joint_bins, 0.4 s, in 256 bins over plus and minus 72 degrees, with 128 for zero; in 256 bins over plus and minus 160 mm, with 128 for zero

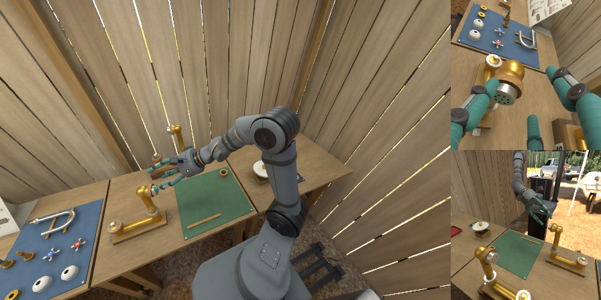R joints 58 -83 14 126 94 47 -43, 485 228 320, 30 82 -48, 40 34 85, 71. Torso joints 828. Base. Camera 16 134 814, 69 -31 -66, -41 -91 0

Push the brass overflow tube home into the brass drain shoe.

104 144 116 109 52 117 167 142 128 128 128 128
